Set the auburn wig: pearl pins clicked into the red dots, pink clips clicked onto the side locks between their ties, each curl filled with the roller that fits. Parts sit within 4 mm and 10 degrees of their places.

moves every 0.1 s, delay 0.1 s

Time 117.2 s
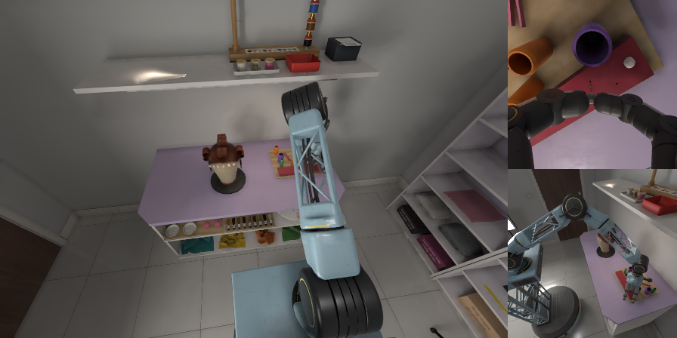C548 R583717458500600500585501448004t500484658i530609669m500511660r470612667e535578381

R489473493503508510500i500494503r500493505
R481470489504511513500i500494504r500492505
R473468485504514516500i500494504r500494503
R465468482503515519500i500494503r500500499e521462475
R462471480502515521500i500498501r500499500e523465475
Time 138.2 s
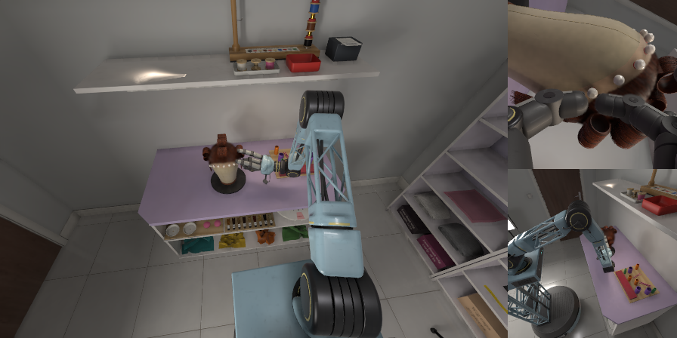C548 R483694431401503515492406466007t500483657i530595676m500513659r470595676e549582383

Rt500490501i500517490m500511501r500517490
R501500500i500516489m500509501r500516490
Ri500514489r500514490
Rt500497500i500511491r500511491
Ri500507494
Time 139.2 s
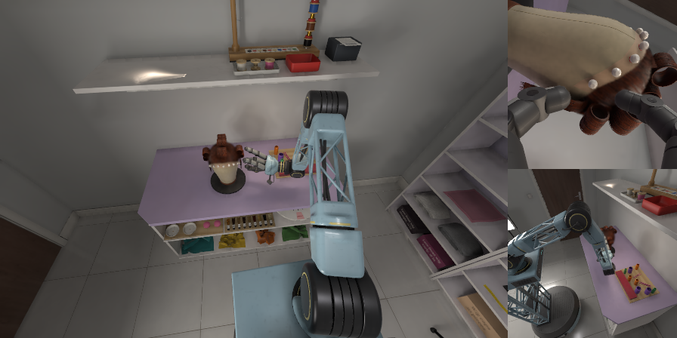C548 R487694430401503515492406466061t500458670i530624657m500542673r470625657e552582382

Rt500459502m500534502
Rm500521498
Rt500491497m500510498
hold
R504500501500500499500t500500499m500498499
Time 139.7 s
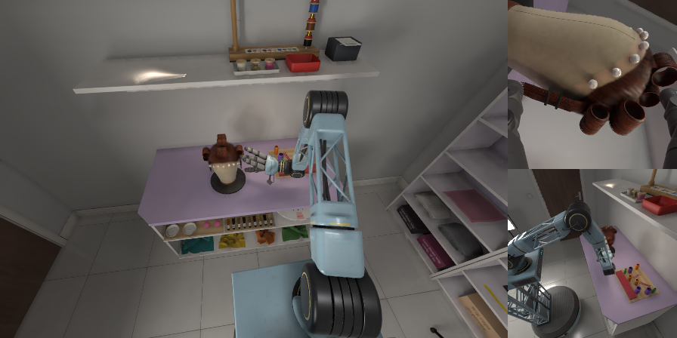C548 R487694430401503515492406466152t500409676i530625657m500590678r470625657e552582383

R516497507497502494500t500504500m500493500
R529494514493505489500t500507500m500490500
R538491521490508484500t500510500m500490500
R544492528489509481500t500511500m500490500
R546493531488509480500t500509499m500489499
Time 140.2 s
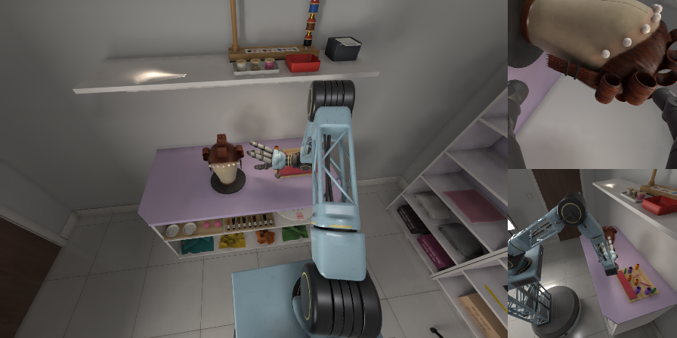C548 R501692438405523522472406478138t500417676i530625657m500578679r470625657e552573378

R547495533488510479500t500507499m500489499
R547497534488510479500t500506500m500489500
R546499534487510479500t500506500m500490500
R546503535487510478500t500508500m500489500
R545506535488510478500t500509500m500488500
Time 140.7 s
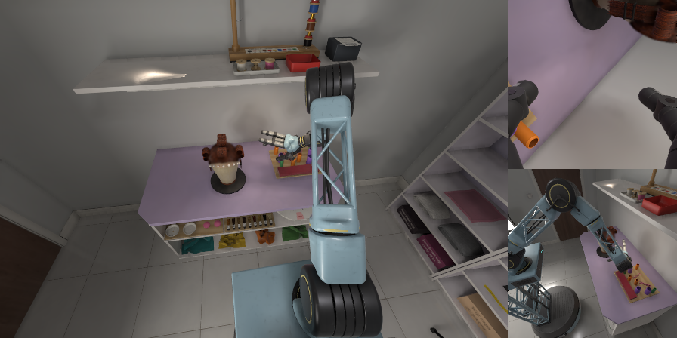C548 R528691456426561527438422507111t500427676i530625657m500562678r470625657e546560371

R545511534488510478500t500509499m500488500
R545515534488510478500t500509499m500488500
R543518534488510478500t500509500m500488500
R541520533488510479500t500509500m500488500
R538523531489509480500t500510500m500488500
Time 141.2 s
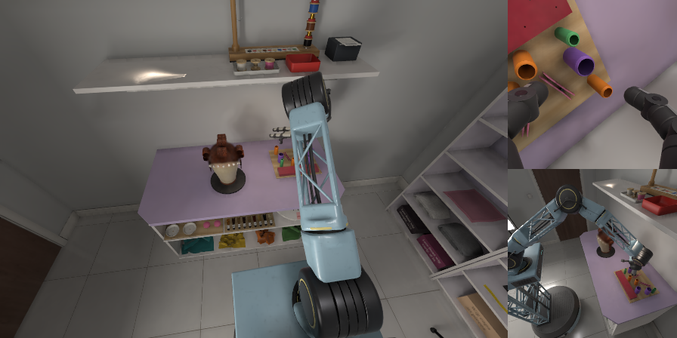C548 R553698474460590519418456535082t500439676i530625657m500545678r470625657e534569377

R536525529489508481500t500510500m500488500e490551520
R531526525490508482500t500510500m500488500e495552519
R528527522491508483500t500510500m500488500e498554517
R521528517493506485500t500511500m500488500
R514527511494505488500t500512500m500495500
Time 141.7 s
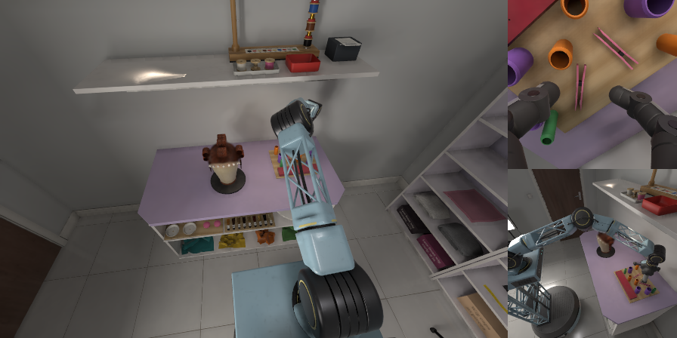C548 R572711488493600504416492554051t500453676i530625657m500527678r470625657e530597387

R507520505496503493500t500512500m500495500
R502510502498501497500t500512500
R501502500500500499500t500512500
Rt500512500
Rt500501499m500497499
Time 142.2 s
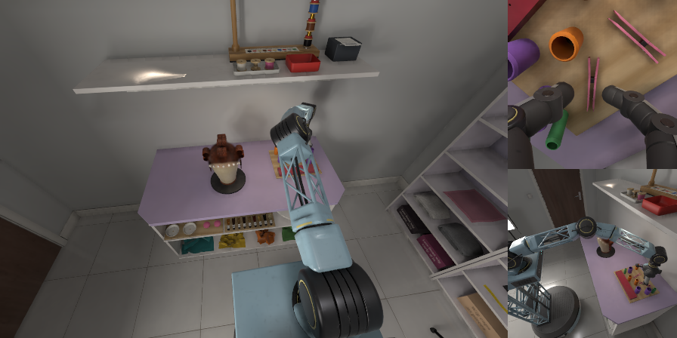C548 R575717490502600499418502557029t500469676i530625657m500521678r470625657e531611390

Rt500501500m500499500
Rt500502500
Rt500504500
Rt500505500m500501500
Rt500501500m500499500
Rt500503499i500498501m500493498r500497502
Rt500501500i500500499m500501500r500501500
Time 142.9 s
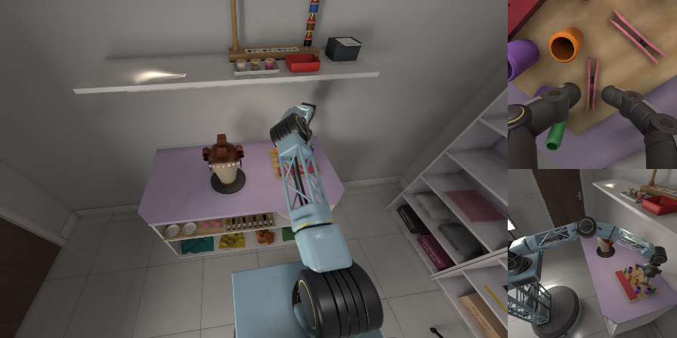C548 R575717490502600499418502557022t500475676i530625657m500520678r470625657e531610390

Rt500502500i500500499m500498500r500501500
R500507500m500504501
R499517499
R500522499i500500501
R500520500r500501499
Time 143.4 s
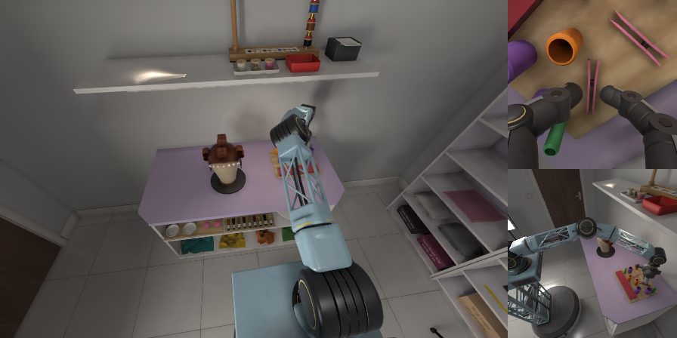C548 R575721490502600499418502557019t500477675i530624657m500519678r470624658e531613391

R500515500i500500501r500502498
R500513499500501500500
R500508499
Ri500501499
R500501500r500503497
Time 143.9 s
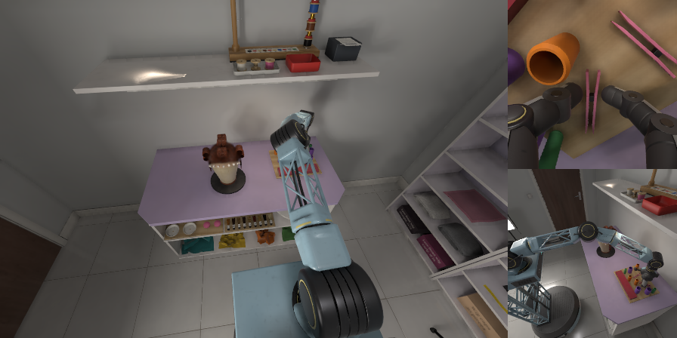C548 R575729490502600499418502558020t500477675i530623658m500520678r470623659e532618391

hold
Rr500502498
Rt500503501m500497501
Rt500504501m500496501
Rt500504500
Rt500501499m500498499
Rt500504499i500499501m500494498r500501499
Rt500504499i500496503r500498502
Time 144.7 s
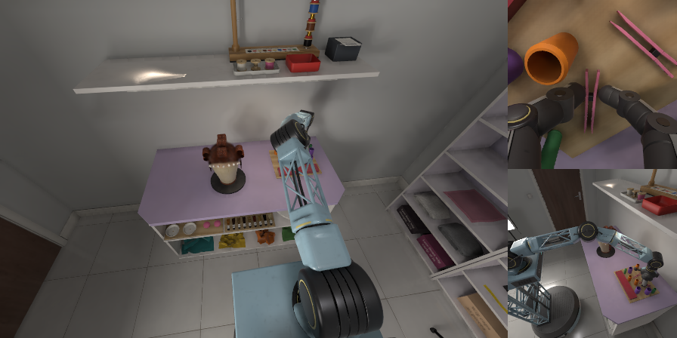C548 R575729490501600499418502558013t500481676i530623658m500517678r470622660e532618391

Ri500495505r500496503
Ri500495504r500496503
Ri500494505r500497502
Ri500496503m500496499
Rr500502498
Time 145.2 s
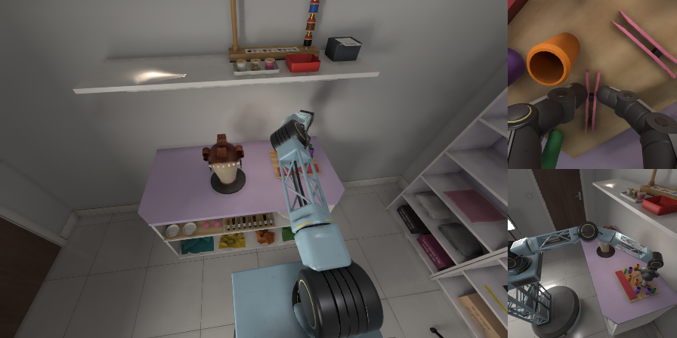C548 R575729490502600499418502558009t500482675i530616664m500515677r470613667e532618391

hold
hold
R500498500
R500494500
R500491500
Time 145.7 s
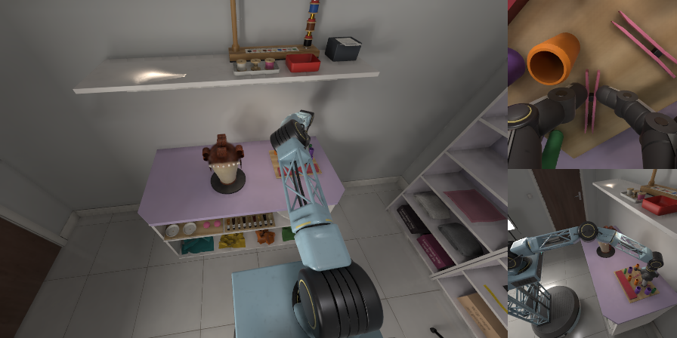C548 R575728490502600499418502558009t500482676i530612668m500514677r470610669e531618391

R500490500
R500487500
R500484499501499501500
R498479497502496504500
R495476495504493508500
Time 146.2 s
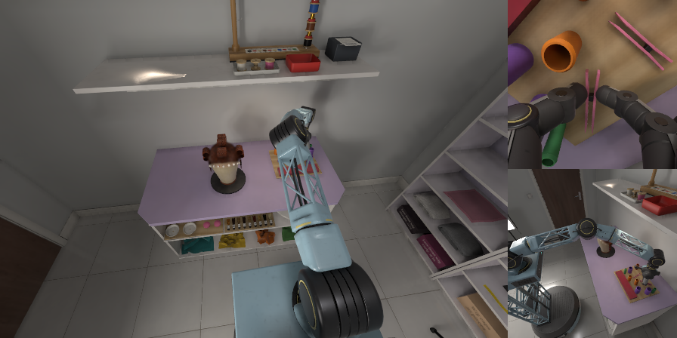C548 R574721489500600500417500556009t500482676i530612668m500514677r470610669e530613390

R489474489506490511500e504455491
R481474480507488512500e503445487
R477477469507486511500e498442482
R478484460507484509500
R481491452507483506500
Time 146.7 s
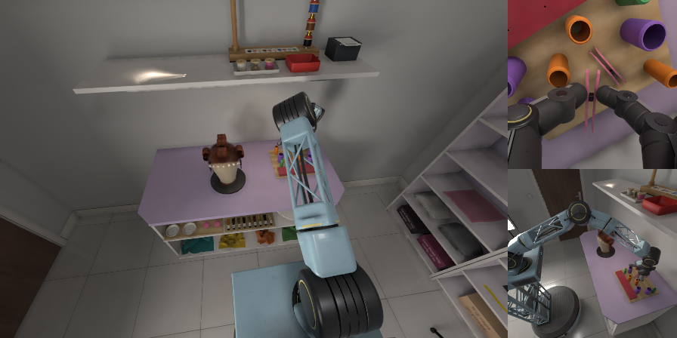C548 R565708479480598510409478536009t500482676i530612668m500514677r470610669e530588384

R486497445505482500500
R487505442502481494500
R484515447498481489500
R484522457496483486500e463494489
R487525472495487486500e464507496
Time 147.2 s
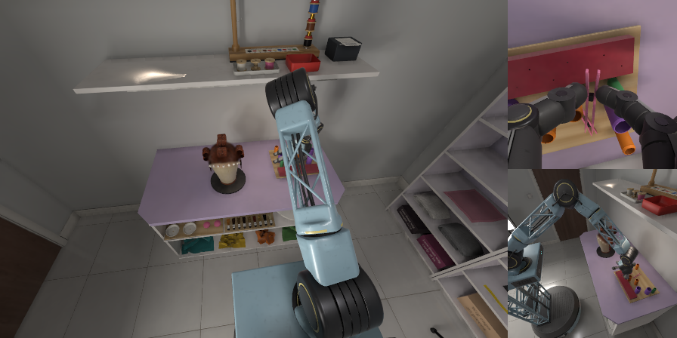C548 R557711450484598509401484501009t500482676i530612668m500514677r470610669e523566373

R492524484495490488500
R496522493496493490500
R498517497497495493500
R499512499498497496500
R500509500
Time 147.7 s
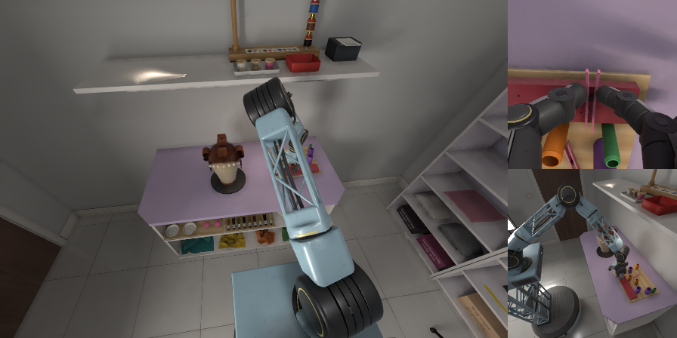C548 R554722443501600501401501486009t500482676i530612668m500514677r470610669e508572373

R500504500
R500501500
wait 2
Ri500502498m500498499r500504498
Rt500501500i500501500m500499500r500501500
Rt500499500m500501500
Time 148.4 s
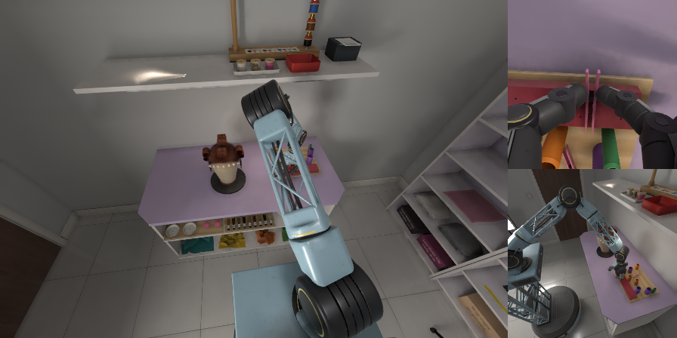C548 R553724443502600501401502486009t500482675i530611668m500514677r470610669e507574373

Ri500502499r500498502
Rt500498500m500501500r500499501
Rt500498500i500498501m500502500
Rt500494500i500499501m500505500
Rt500490500i500506496m500510500r500507495
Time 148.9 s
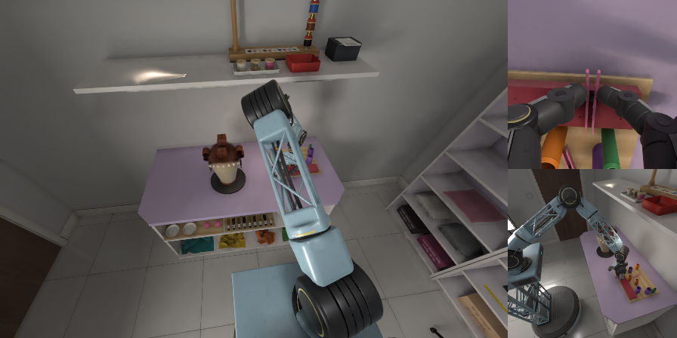C548 R553724443502600501401502486011t500482675i530612668m500515677r470610669e507574373

Rt500488501i500510492m500511501r500511492
Rt500489501m500511501r500511492
R500500500t500492501i500509493m500509501r500509492
Ri500509492m500506501r500507494
Rt500501500i500508493m500499500r500504496
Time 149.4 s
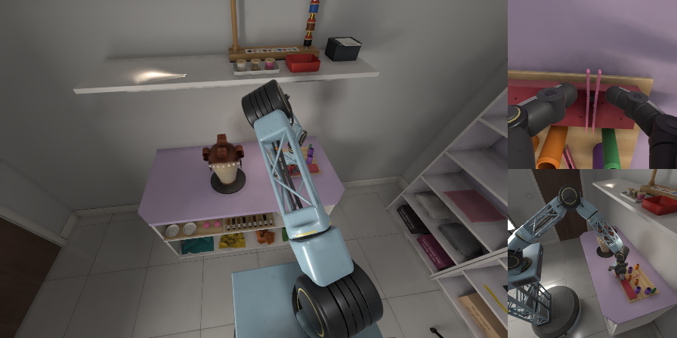C548 R553724443502600501401502486033t500470676i530616664m500526677r470620661e507574373

Rt500505499i500502498m500494499r500501499
R500499499501502500500i500498501r500497503
R501495498503509500500i500497503r500492506
R501490497505516501500t500503500i500498501
R500487495507521502500i500500499m500498500r500496503
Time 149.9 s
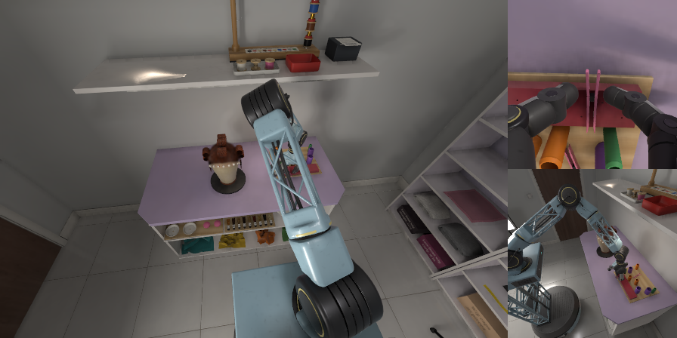C548 R554723443502600503400502492026t500472675i530616665m500522677r470620661e506573372

R500486495507523503500t500500501i500509492m500503502r500511491
R500485495507524504500r500515488e504479488
R501486494508524505500m500503501r500512490
R502485494508524505500r500505496
R501485494507523505500r500502498
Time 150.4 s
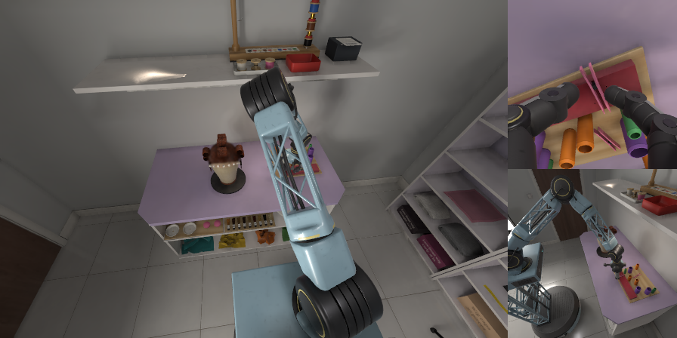C548 R554715441500599516406494535028t500473676i530624657m500524678r470623659e507562366

R500486495507523506500
R501486495507523507500
R502485494507523508500
R501486493507522509500
R501486493507522510500
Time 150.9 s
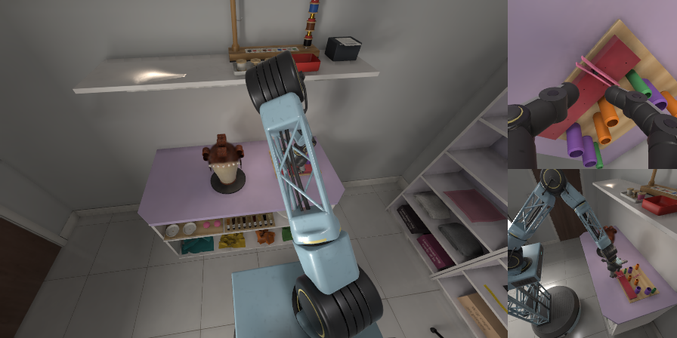C548 R554707438498595530432477570028t500473676i530625657m500524678r470624657e511551360

R501486494506522510500
R500486494506522510500
R501488493506522511500
R502490492507521512500
R502496492507521513500
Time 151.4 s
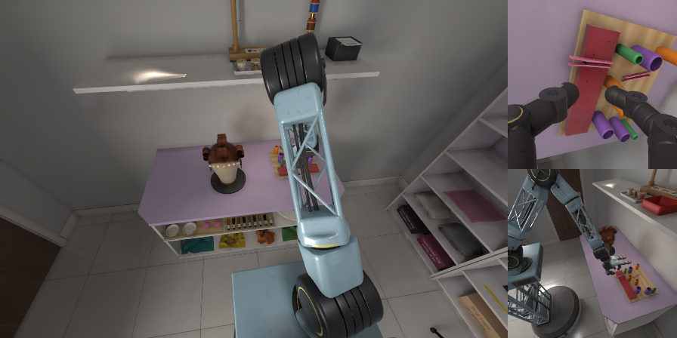C548 R555700435496590543473457586028t500473676i530625657m500524678r470625657e518542353

R501506495506521513500
R501514499506520514500
R500516501506520514500e494517515
R501516500506520515500e496518516
R500515501506519515500
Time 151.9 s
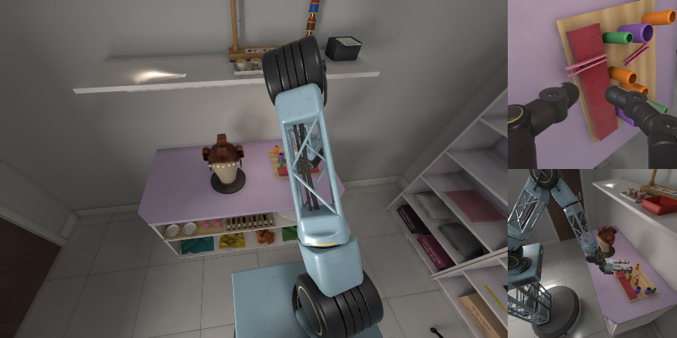C548 R555703432494583556520446582028t500473676i530625657m500524678r470625657e518545356

R501516501506518516500
R500516501506518517500
R500516501506518517500
R500515502506518517500
R500515502505517518500e515519517
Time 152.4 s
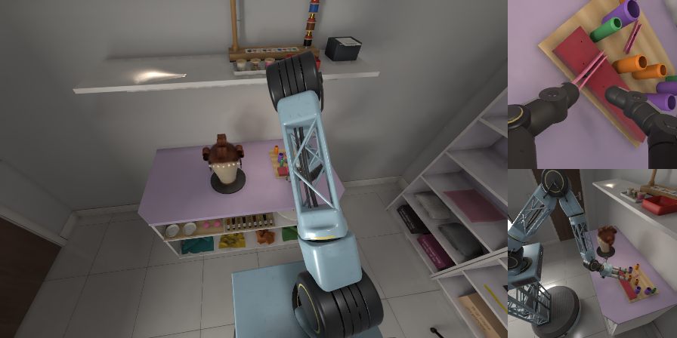C548 R555712434492574567562451561028t500473676i530625657m500524678r470625657e522554365

R500516502505516519500e518520517
R500516502506516519500e522521517
R500516502506515520500e525522517
R500514502505514520500e525521515
R500513502504512518500
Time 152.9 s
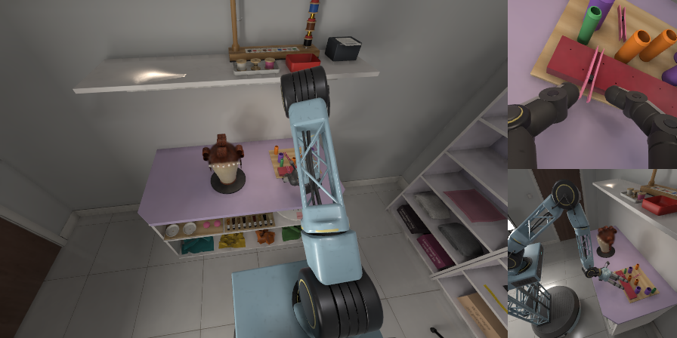C548 R555720435490563577591474533028t500473676i530625657m500524678r470625657e532565374

R500512502504510516500
R500509502504508513500
R500507502503506509500
R499503501501503505500
hold
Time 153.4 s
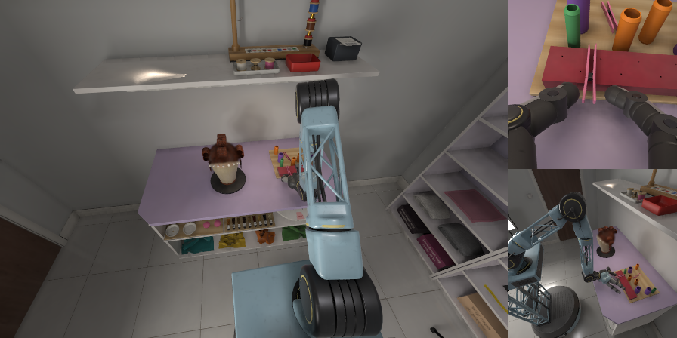C548 R555726436489555583599498514028t500473676i530625657m500524678r470625657e543574379

hold
hold
R500500498t500503500m500497500
R500500496t500505500m500495500
Rt500505500
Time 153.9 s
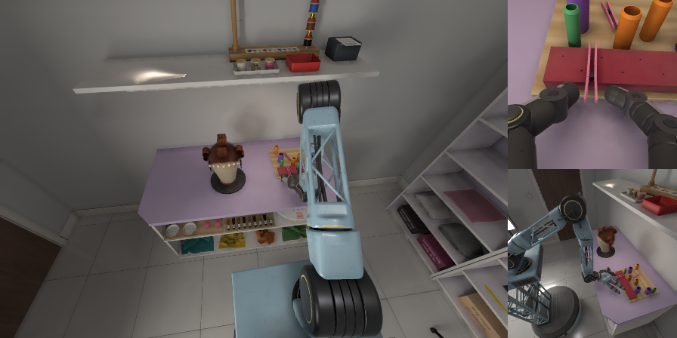C548 R555726436489555583599500513026t500474676i530625657m500523678r470625657e544574379

Rt500505500m500495500
Rt500505500m500495500
Rt500505500m500495500
Rt500505500m500495500
Rt500502499m500497499
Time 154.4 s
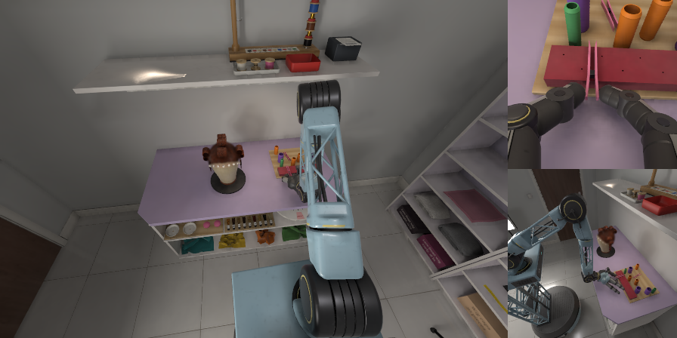C548 R555726435489555583599500513013t500480676i530625657m500517678r470625657e544574379

Rt500505498i500496504m500491496r500496503
R500498500t500509496i500493506m500484493r500493506
R500491499t500511495m500483492r500493506
R499484499t500512495i500492506m500483493r500492506
R495481498t500511496i500492506r500492506
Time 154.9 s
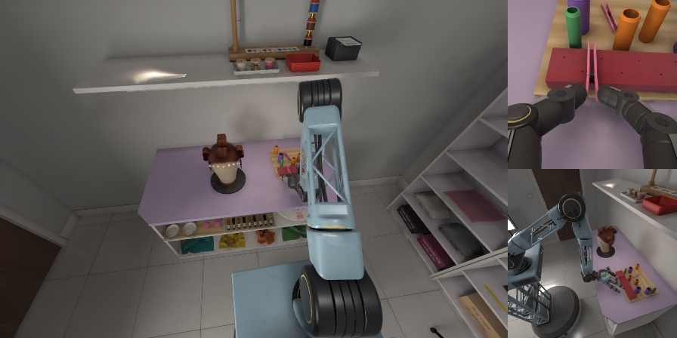C548 R555723435489555583599500513010t500482675i530618662m500515677r470618662e544572378

R489481496i500492506r500492506e489482490
R480483491i500492505r500492505
R470485487i500492505r500492505
R460486482i500492505r500492505
R451486479i500492505r500492505e464484486
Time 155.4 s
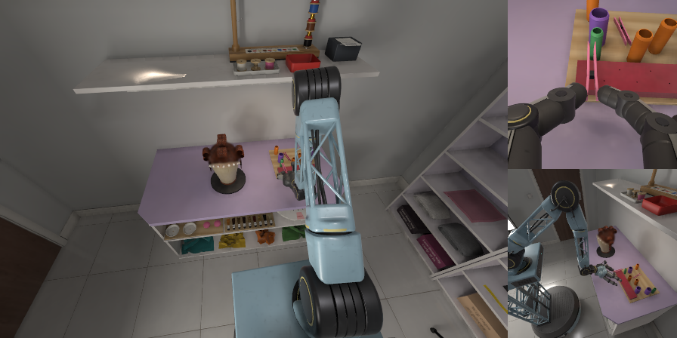C548 R544714431489555583599500513010t500482675i530607670m500515677r470606670e538563373

R447486478i500492504r500493504e459486484
R445488478500501500500
R445489479
R443490479i500496501r500498501
R442491481e459491479
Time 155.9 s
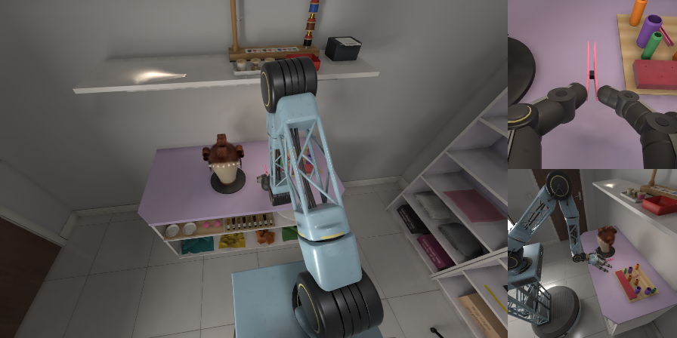C548 R515707419490555583599500512010t500482675i530598675m500515677r470599675e517555364

R444492482e459492478
R448493486
R455494492
R466496501
R476497507
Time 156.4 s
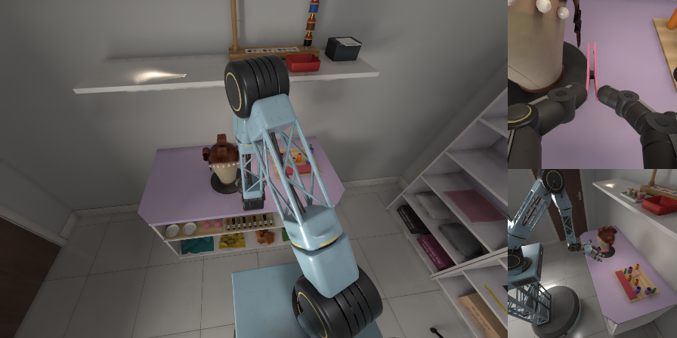C548 R487703412490555583599500512010t500482675i530594676m500515677r470598676e498550353

R488498506
hold
hold
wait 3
R501500501
hold
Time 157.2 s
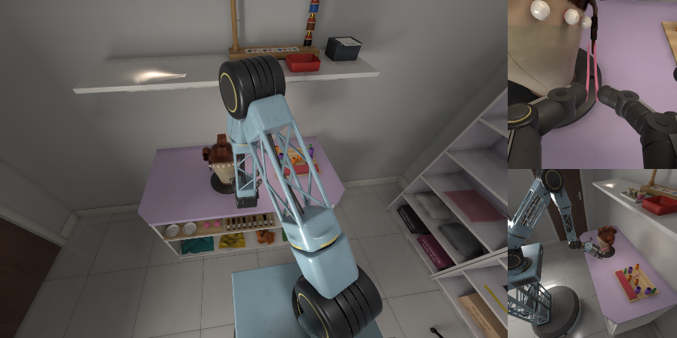C548 R483703414490555583599500512010t500482675i530594676m500515677r470598676e496550351

hold
hold
R500499501501501500500
R498499503503503499500
R497499504503504499500
R498500505
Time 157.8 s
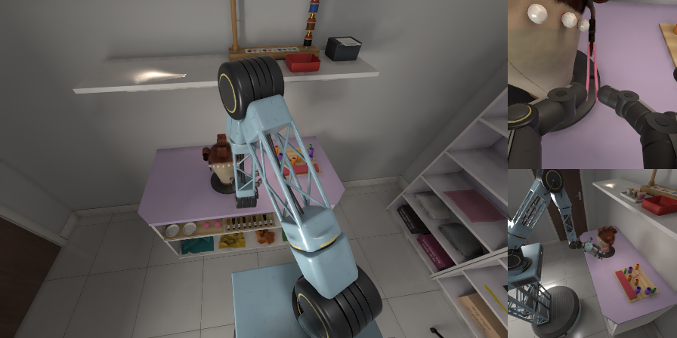C548 R483703415492553584599499510010t500482675i530594676m500515677r470598676e494551351

R500500505
R500499506
R499499506
R499500505
R500500505
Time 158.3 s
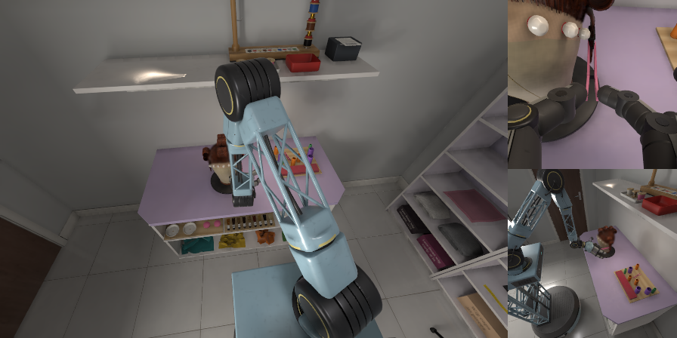C548 R482702418494552585600499508010t500482675i530594676m500515677r470598676e494551352

R500500506
R500500506
R500500505
R499499506
R499499506
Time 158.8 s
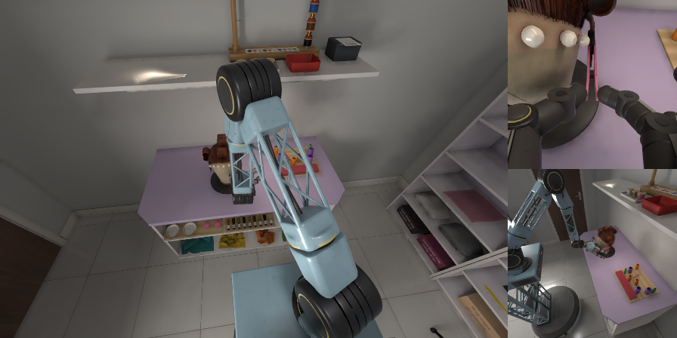C548 R482703421494552585600499508010t500482675i530594676m500515677r470598676e494552352

R500500505
R500500503
hold
hold
hold
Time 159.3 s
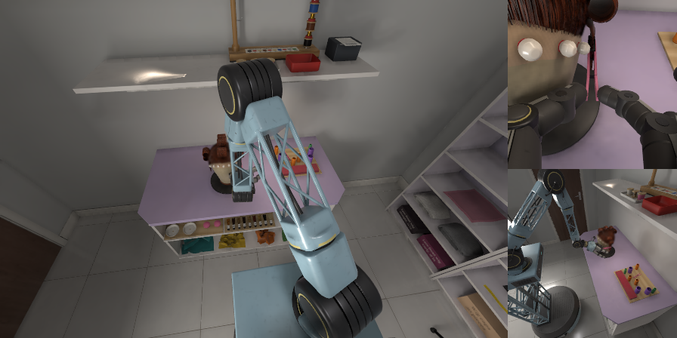C548 R481702423494552585600499508010t500482675i530594676m500515677r470598676e495552353

Rt500505498m500491497
Rt500501500m500499500
Rt500499500m500501500
Rt500499500
Rm500500499
Rt500499500i500502499m500501500r500502499
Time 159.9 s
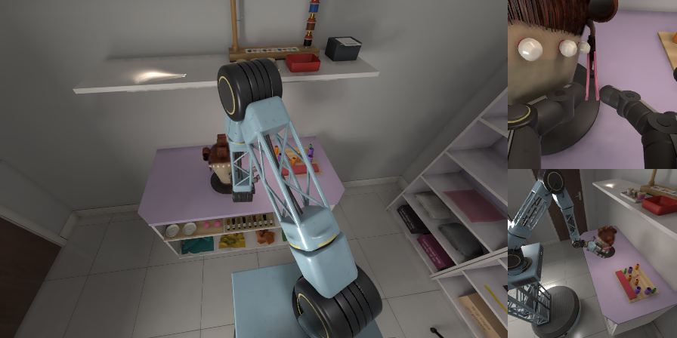C548 R481702423494552585600499508014t500480676i530594676m500518678r470598676e495552353

Rt500495500i500504498m500505500r500503498
Rt500492500i500516491m500508500r500515491
Rt500493500i500520489m500506500r500516490
Ri500517490r500516489
Ri500515490r500514489
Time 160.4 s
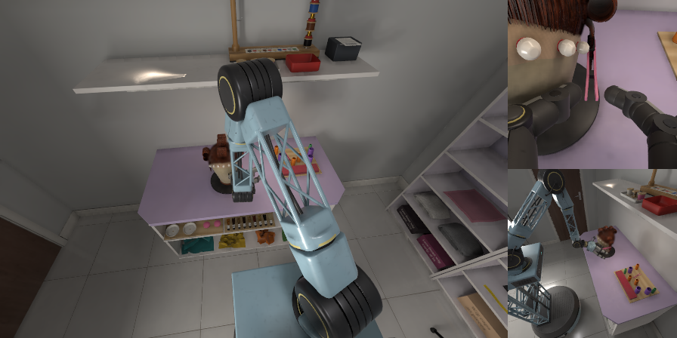C548 R482702423494552585600499508025t500476675i530611667m500524678r470611668e495552353

Rt500496500i500510492r500511492
R500500497t500496501i500508494r500508494
R500500492i500505496
R501500488t500496501e494500496
R502499487t500499500
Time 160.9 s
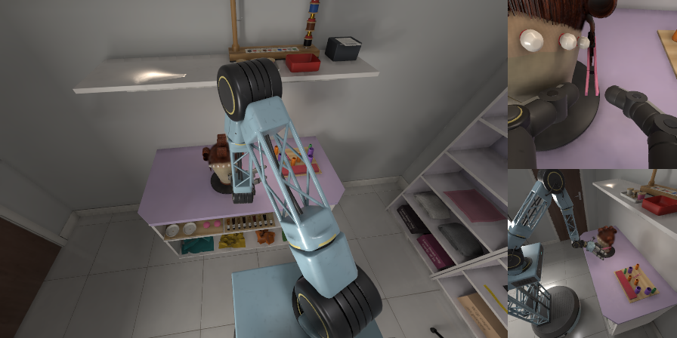C548 R482703420493552585600499508029t500472676i530625657m500524678r470625657e495552352

R501499488t500501500
R501500489
R501501493
hold
R501500499
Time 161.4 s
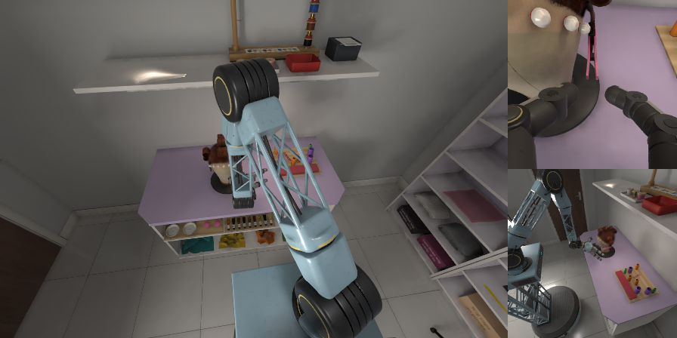C548 R482703415494552585600499508029t500473676i530625657m500524678r470625657e493551351

hold
hold
R501500501
R503500503500498500500
R505500503500497500500
R505501503500497500500
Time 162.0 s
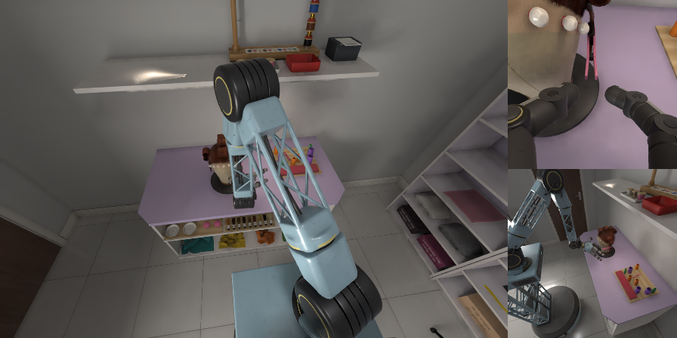C548 R483702416493552585600499509028t500473676i530625657m500524678r470625657e494551352

R505501503500497500500
R505500504500497500500
R505500504
R505500503500497501500
R506501502500496500500
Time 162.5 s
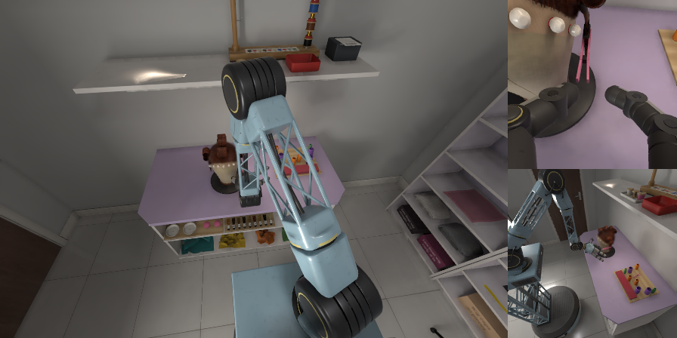C548 R485703417489552585599499514028t500473676i530625657m500524678r470625657e497551354

R507501502500495500500
R505500502500495500500
R505500503500497500500
R504500504
R501500505
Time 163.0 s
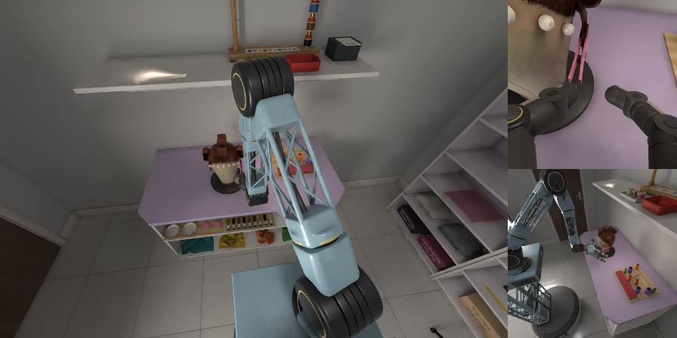C548 R488703419482552584598499521028t500473676i530625657m500525678r470625657e502552356

R500499506
R500498506
R500498505
R499499505
R499500506
